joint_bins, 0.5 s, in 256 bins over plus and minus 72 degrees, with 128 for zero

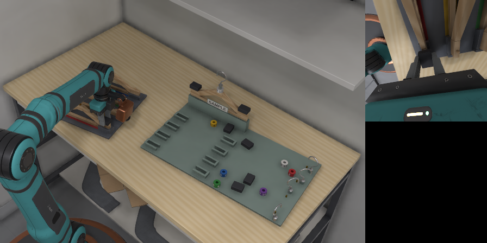R joints -9 -16 125 0 71 99, 467 68 66, 0 0 -100, 100 1 0, 29. Camera -612 -798 1376, 65 32 -69, 46 -89 3

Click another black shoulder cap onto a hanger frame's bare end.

128 128 128 128 128 128 0
